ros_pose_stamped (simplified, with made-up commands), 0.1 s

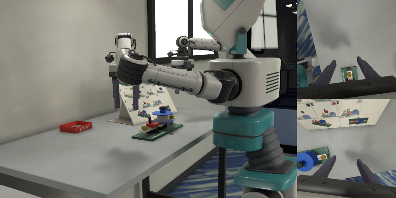R 467 -248 168, 0 0 -100, -24 -97 0, 80. L 422 283 168, 1 -1 -100, 100 8 1, 80. Base. Camera -409 1271 394, 58 -80 -15, -81 -59 -2
right_pose: {position: {x: 0.4672, y: -0.2477, z: 0.1683}, orientation: {x: 0.992, y: -0.123, z: 0.000, w: 0.001}}
right_gripper: {position: 0.0805}
left_pose: {position: {x: 0.4217, y: 0.2829, z: 0.1683}, orientation: {x: 0.677, y: 0.736, z: -0.001, w: 0.006}}
left_gripper: {position: 0.0797}
base: {forward: 0.0000, left: 0.0000, turn_left: 0.000}

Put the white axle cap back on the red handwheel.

right_pose: {position: {x: 0.4674, y: -0.2481, z: 0.1680}, orientation: {x: 0.992, y: -0.123, z: 0.000, w: 0.001}}
left_pose: {position: {x: 0.4211, y: 0.2899, z: 0.1676}, orientation: {x: 0.676, y: 0.736, z: 0.001, w: 0.002}}
